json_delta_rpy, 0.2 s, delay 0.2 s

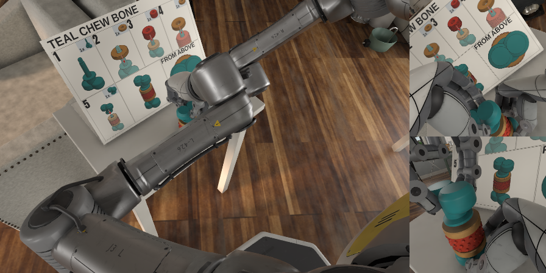R 569 80 19, -35 66 -67, 88 47 0, 12, tips 15 30 134, 16 68 135, 7 48 67, -11 46 60. L 568 83 128, 0 0 -100, -99 -12 0, 28, tips 15 -27 134, 26 -71 136, 7 -72 136, -11 -43 71. Base. Camera 179 313 691, 43 -33 -84, -53 -84 6

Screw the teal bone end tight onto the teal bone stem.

{"right": {"grip": 0.00, "thumb": {"thumb_x": -1.2, "thumb_y": 1.0, "thumb_z": 0.0}}, "left": {"position": {"x": -0.1, "y": -0.4, "z": 0.1}, "rotation": {"roll": 0.1, "pitch": 0.0, "yaw": -14.5}, "grip": 0.10, "thumb": {"thumb_x": 0.7, "thumb_y": -2.4, "thumb_z": -1.3}, "index": {"index_x": 0.0, "index_y": 1.5, "index_z": -0.7}, "middle": {"middle_x": 0.0, "middle_y": 1.7, "middle_z": -0.9}, "ring": {"ring_x": 0.0, "ring_y": 0.1, "ring_z": -2.8}}}
